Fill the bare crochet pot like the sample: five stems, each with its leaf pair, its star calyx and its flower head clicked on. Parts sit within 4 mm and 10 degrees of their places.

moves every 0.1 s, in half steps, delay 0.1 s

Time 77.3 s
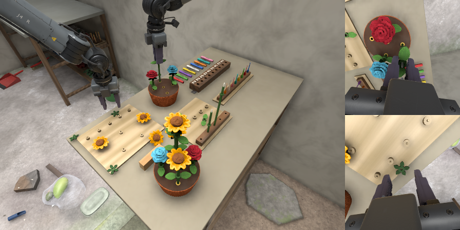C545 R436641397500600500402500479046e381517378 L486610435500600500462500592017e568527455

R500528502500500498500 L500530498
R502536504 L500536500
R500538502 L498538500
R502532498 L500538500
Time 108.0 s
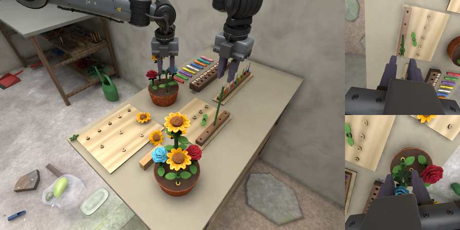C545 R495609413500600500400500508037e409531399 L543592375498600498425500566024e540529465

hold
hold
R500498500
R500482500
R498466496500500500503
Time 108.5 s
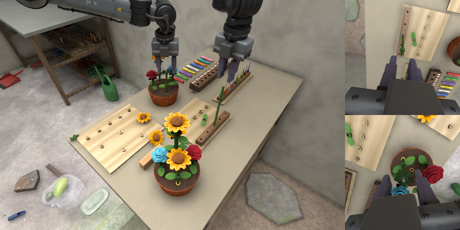C545 R495609413500600500400500509047e408531399 L543592375498600498425500566024e540529465

R494474480500496502500
R491494461502490502510
R489520441502484504500
R486542425502480506506
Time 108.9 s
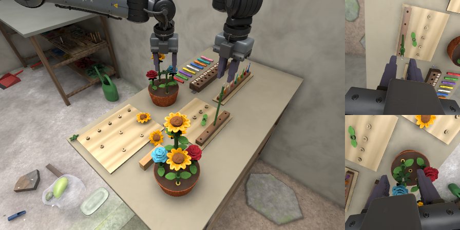C545 R493606405499600501400499501057e406531401 L543592375498600498425500566024e540529465

R487554419502480504500
R485558419502480504506
R485560421502480504500
R485562421502480504505
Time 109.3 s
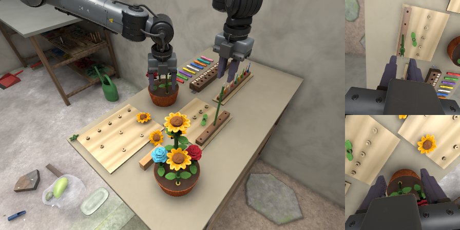C545 R491617389495600502401495487069e411532401 L543592375498600498425500566024e540529465

R485562421502480504500e536504455
R485562421502480504500
R488560423504482504500
R486558429504482504500
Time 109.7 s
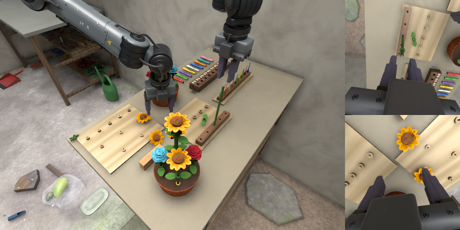C545 R487633369491600504405493471074e420532390 L543592375498600498425500566024e540529465

R489544445502486504500
R493528462500492502500
R497514484500496500500
R498504494500498500500
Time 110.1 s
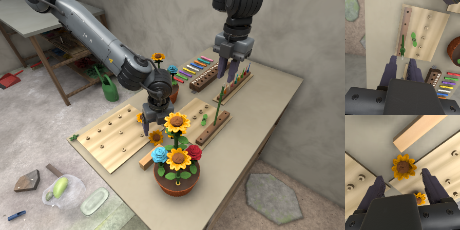C545 R486641361489599505407491463074e426531384 L543592375498600498425500566024e540529465

hold
hold
R498514502500498500500
R496530504
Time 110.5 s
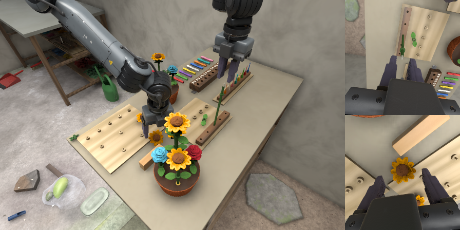C545 R485642361489599505408492462074e427531383 L543592375498600498425500566024e540529465

R496540504
R496542502
R496534500
R498522500
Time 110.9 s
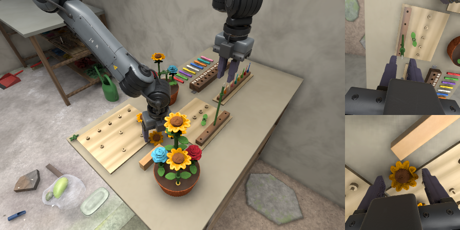C545 R485650361489599505408491462074e434530382 L543592375498600498425500566024e540529465

R498512500
hold
hold
R500498500500500500472
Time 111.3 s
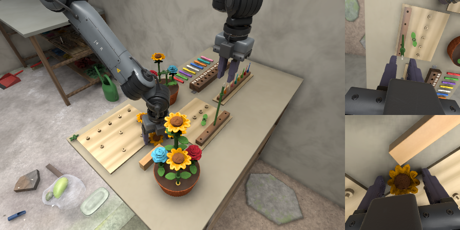C545 R484652361489599505408492462074e436530381 L543592375498600498425500566024e540529465

hold
R500500500
hold
hold
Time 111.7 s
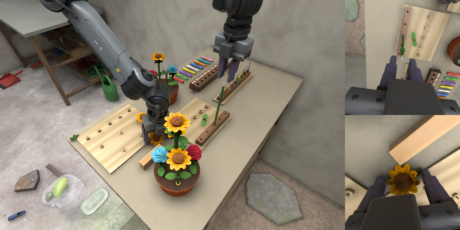C545 R484652361489599505408491462063e436530382 L543592375498600498425500566024e540529465

hold
hold
hold
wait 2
R504482502500494496500
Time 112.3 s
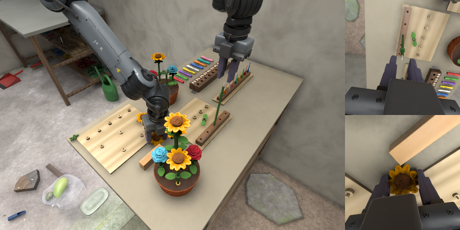C545 R485651361489599504408492461055e436530382 L543592375498600498425500566024e540529465

R506460502501488492500
R506438505501482488500
R511422511501476484500e418500505
R514418523501472482500
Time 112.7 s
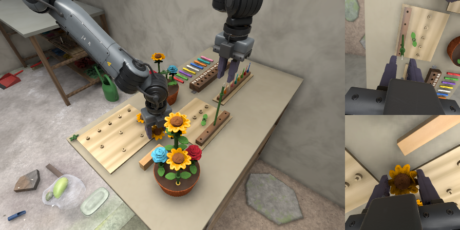C545 R487636363499600504415501448055e421531383 L543592375498600498425500566024e540529465

R513424531500470480500
R513432539500470480500
R512440543498472480500
R512446547496472480500
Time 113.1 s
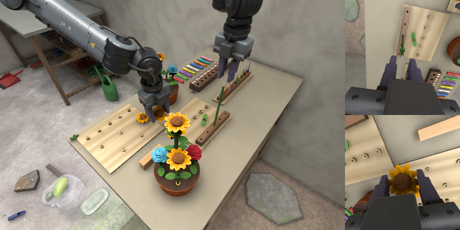C545 R489623371512599504427511432055e406529385 L543592375498600498425500566024e540529465

R510452551496472480500
R510458551494472480500
R510462551492472481500
R510464553492472481500
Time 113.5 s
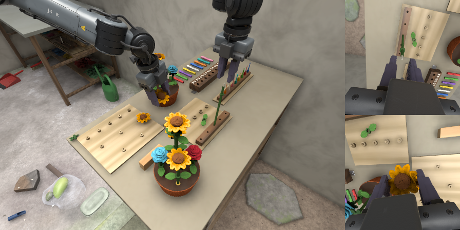C545 R492612384527596503448517416055e396526385 L543592375498600498425500566024e540529465

R508466553492472481500
R508468553490472481500
R508468553490474481500e473484486
R508470553488474481500
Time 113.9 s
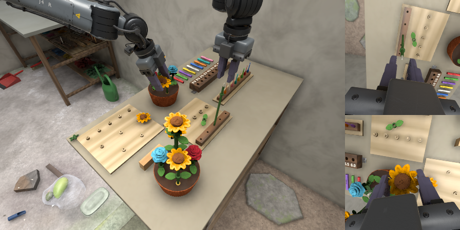C545 R493606394538592504467518407055e389522382 L543592375498600498425500566024e540529465

R508472553488474481500
R511472555488476481500
R508476550486478481500
R505490538489482485500
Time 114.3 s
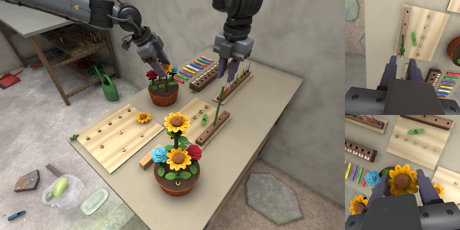C545 R495600407552586504489511401055e385520382 L543592375498600498425500566024e540529465

R504500526493490491500
R503502512496496494500
R500500504498498498500
hold
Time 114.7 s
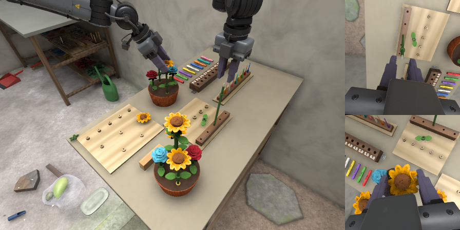C545 R496600409554584503493508401055e385521384 L543592375498600498425500566024e540529465

hold
R501502514
R502504526
R504514522
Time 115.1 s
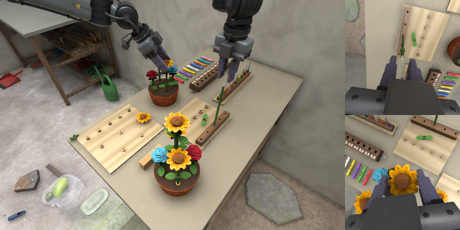C545 R496601413554584503493508401055e386521385 L543592375498600498425500566024e540529465

R501524508
R500524500
R500518500
R500518500
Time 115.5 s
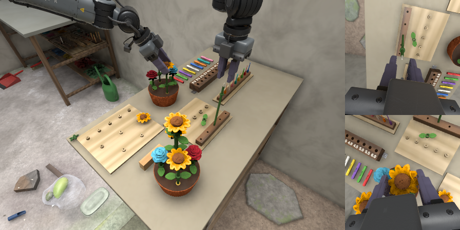C545 R496605413555584503493508401055e387522386 L543592375498600498425500566024e540529465

R498520500
hold
hold
hold
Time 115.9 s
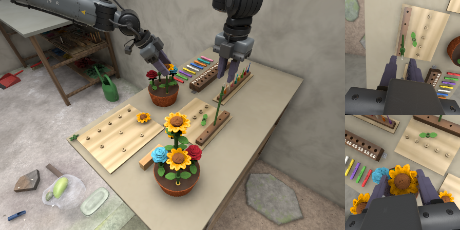C545 R496606413555583503493508401055e388523387 L543592375498600498425500566024e540529465

L502516500500500502500
L502536500
R496504500 L498552500
L498556500
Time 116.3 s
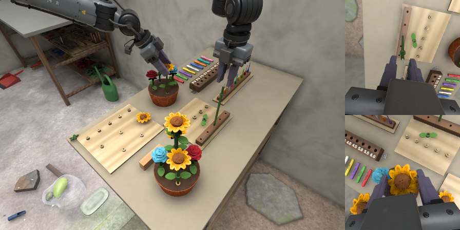C545 R496606413555584503493508401055e388523387 L544599375497600498425499566024e536529464

R498502500 L498546500
L500530500
L500514500
hold
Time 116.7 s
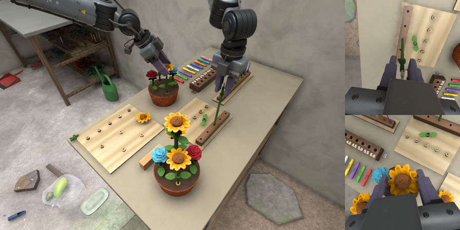C545 R496606413554584503493508401055e388523387 L543606375497600498425499566024e534530463

hold
R498502500500500500519 L500500500498500500476
L500500500
hold
hold
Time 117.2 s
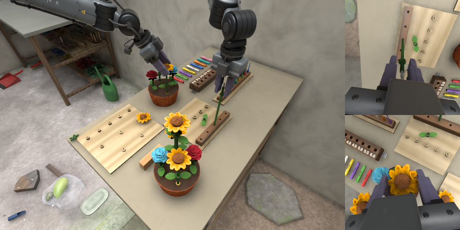C545 R496607413554584503493508401070e388523387 L543606375497600497425500566013e533530463

hold
hold
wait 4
L502500500
hold
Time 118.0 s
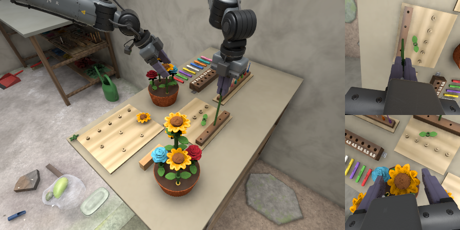C545 R496606413554584503493508401074e388523387 L543606375497600497425500566006e533530463

hold
hold
R500478500e495496488 L502480500
R498456498500500502496 L500460500
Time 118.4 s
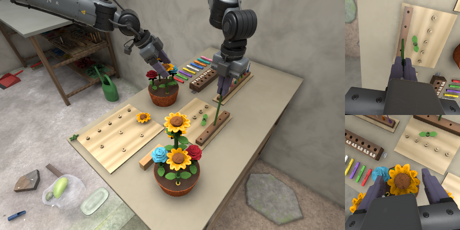C545 R496606413554584503493508401074e387522386 L543606375497600497425499566006e534530463

R487448491502502502500 L498456502
R471452484502506504488 L492458505
R443474469500508506500 L469460517
R422502456501510508489 L444460529502500500500
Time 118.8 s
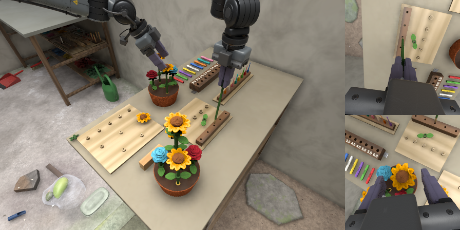C545 R491595411553585503490509401062e379517383 L542596375497600497425500566006e539529467

R410524453501512508500 L425460536
R412534453501512508492 L417460541
R414540455501512508500e462460483 L413462545
R414544455501512508492 L411462543502502500500e584496469
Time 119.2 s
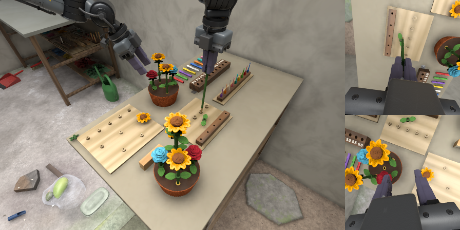C545 R472601400547588499481509402045e369507380 L525587384498600498425500566006e555527470

R416546453501512508500 L409462544
R416548453501512508492 L409462544
R416548457501512508500 L409462546
R416550455501514508492 L409462546502500500500
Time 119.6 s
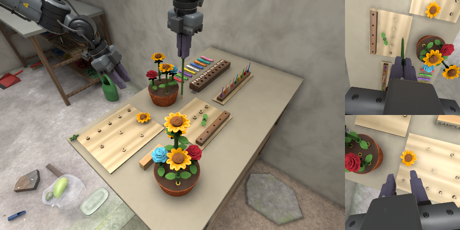C545 R453611390541591495471508405029e363501378 L505578394498600498425500567006e569527457

R416550455501514508500 L412462547
R416550457499512508496 L412462547
R416550459499512508500 L412462549502500500500
R416550457501512508500 L418460553
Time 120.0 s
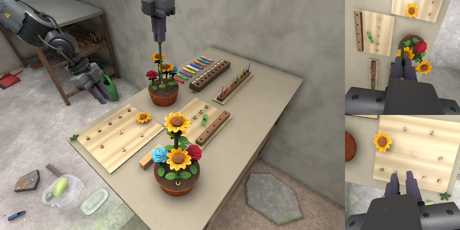C545 R435622380535593491462506408017e361499378 L486570405499600499425500567006e565530443

R416548455501512508500e501498492 L436462551
R418548457499512508500e505504494 L462468549
R420548456498512506500e508508499 L503482542
R424546460498512506500e510512501 L543494535
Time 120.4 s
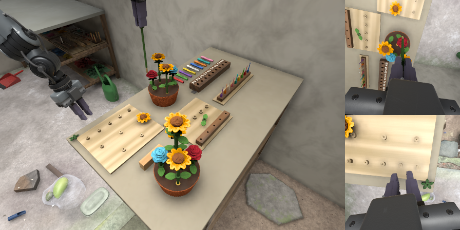C545 R416633370529595488453503412017e362499378 L475563416499600499425500567006e562530437

R443536469498510506500 L565502531
R464524479498506504500 L566512527
R479512490 L548540518
L527566510
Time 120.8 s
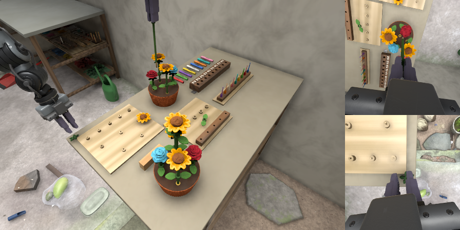C545 R405640364525596485447500415017e364502378 L489567423499600500425500567006e576525442

L512578505
L504578502
L500566500
L500548500
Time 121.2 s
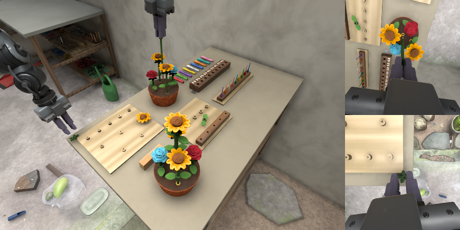C545 R404640364525596485447500415017e364502378 L491583424499600500425500567006e578525448

R500500498 L500526500
hold
hold
L500498498
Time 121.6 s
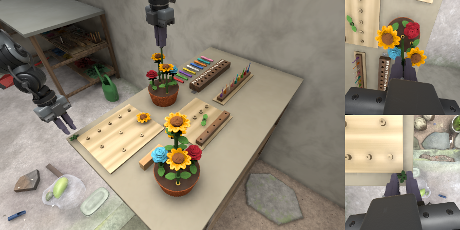C545 R404640363525596485447500415017e364502378 L491586424499600500425500567006e577525449

L500500500
L500510500
L500522498
L500522498
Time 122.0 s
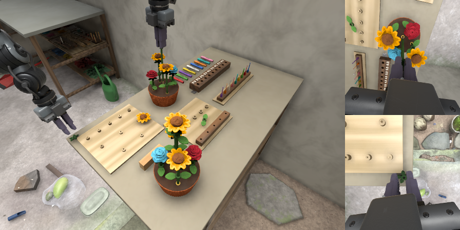C545 R404640363525596485447500415017e364502378 L491589424499600500425500567006e577525450

L500518500
hold
hold
hold
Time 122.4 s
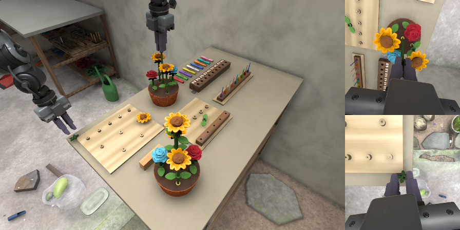C545 R404640363525596485447500415017e364502378 L490591424499600500425500567006e576525451

L502512500
L502522500
L500522500
L500518500500500498517
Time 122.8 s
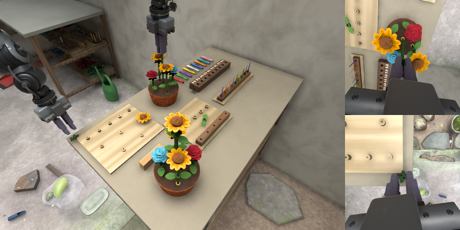C545 R404640363525596485447500415017e364502378 L491595424499600500425500567006e575525452

L500510500
hold
hold
hold
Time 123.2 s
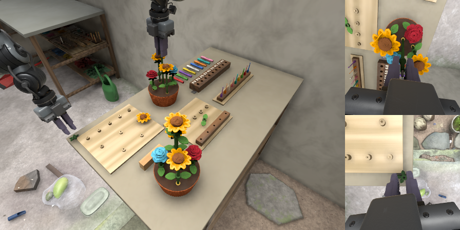C545 R404640363525596485447500415017e364502378 L491596424500600500425500567023e575525452

hold
L500496500
L500476500
L500454500
L502434498500498500500
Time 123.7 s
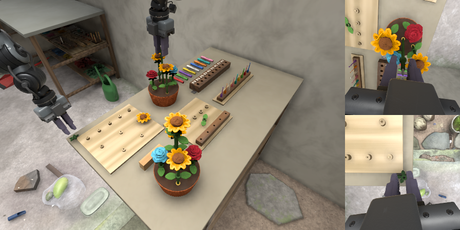C545 R404640363525596485448500415017e364502378 L491591424500600500425500567023e576525450

L507426493500496500500e518494474
L524456478500494500500e518492499
L539498463500490500503
R500500502 L550536454500486500500
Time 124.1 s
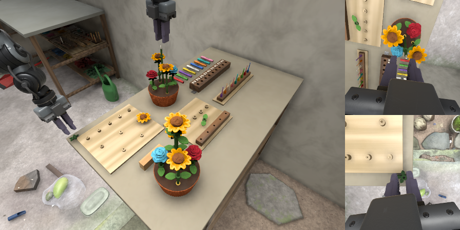C545 R404640363525596485448500415017e364502378 L496582419499600500422500563023e580523451

L556562447500484500504
L558576447500486500500
L558580449500486498500
L558582451498484498500
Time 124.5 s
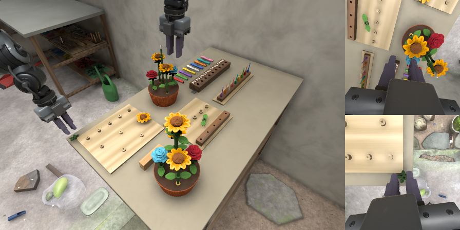C545 R404640364525596485447500415017e364502378 L508597408500600501415499553027e568523471

L556584449498484498500
L554584453498486498500
L554584451498486500503
L553584456500486500500
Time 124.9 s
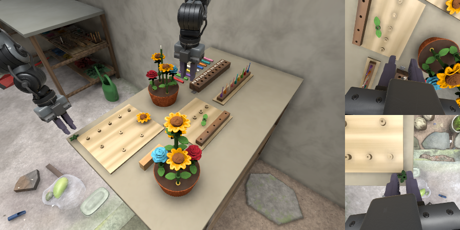C545 R404640363525596485447500415017e364502378 L519613399500600500411500545027e551525475

L551584456500486500500
L551584456498486498500
L545580458498486498500
L532564469500488500500
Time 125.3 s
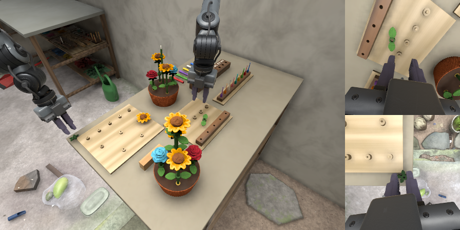C545 R404640364525596485447500415017e364502378 L531634388501600500406501533030e544530463

L519544482500492500500
L509522493
hold
hold
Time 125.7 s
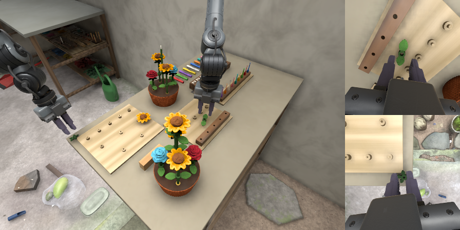C545 R404640364525596485447500415017e364502378 L534640385501600500405501530030e543531457

hold
L500514502
L502530502
L500538498
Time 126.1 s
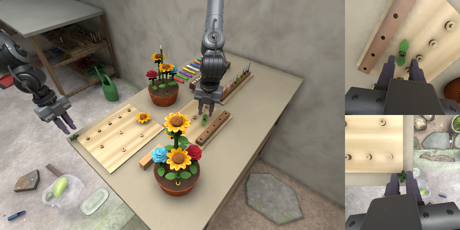C545 R404640364525596485447500415017e364502378 L534645386501600500405501530030e542532456

L500540498
L500532500
L500522502500502500500
L500510500
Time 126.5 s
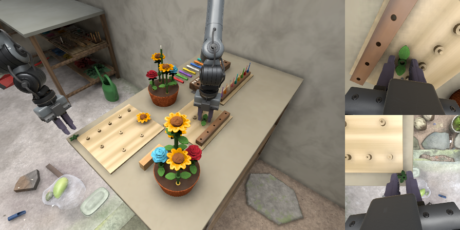C545 R404640363525596485447500415017e364502378 L534651386501600500405501531030e542532450

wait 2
L500500502500500500482
hold
L500500500
hold
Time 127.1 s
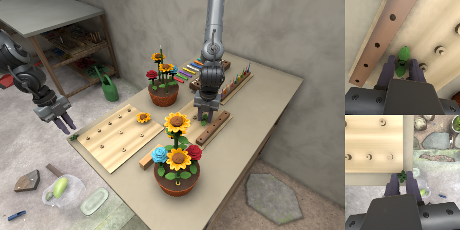C545 R404640364525596485447500415017e364502378 L534651386501600500405501531030e542532450

hold
hold
hold
L500500500500500500493
L500500500500500500504
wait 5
L500478500500494500500
L500454500500486500500
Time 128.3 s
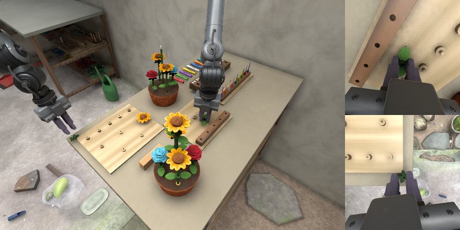C545 R404640363525596485447500415017e364502378 L534649385501600500404501529017e542532451

L498428504500476500500
L498408504500470500500
L495400508500466500500
L493398511500464500500
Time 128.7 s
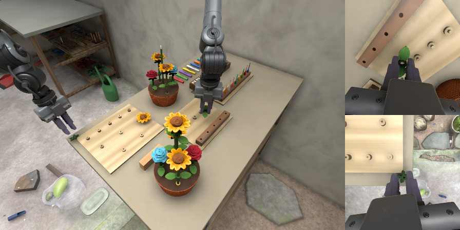C545 R404640363525596485448500415017e364502378 L533630386500600499400500508017e539530465

L487398515502464500500
L483402517502464500500
L478408522500464500500
L474414528500464500500
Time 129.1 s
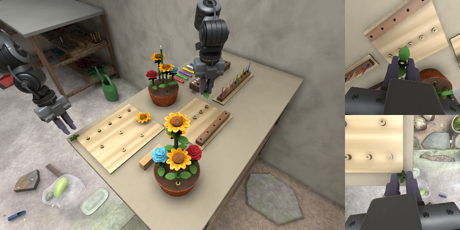C545 R404640363525596485448500415017e364502378 L531611389500600500401500484017e542526475

L471422535502464500500
L467434537502464500500
L461446539500464500500
L459456543500464502500
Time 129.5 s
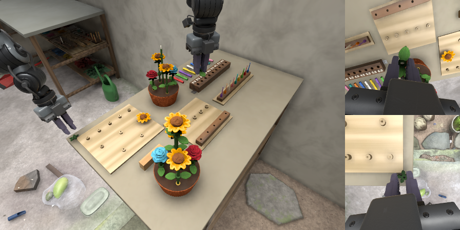C545 R404640363525596485448500415017e364502378 L523594397500600499409500458017e560524475

L458468548502464502500
L456478550502464500500
L458482548500464500500
L458482548502464502500
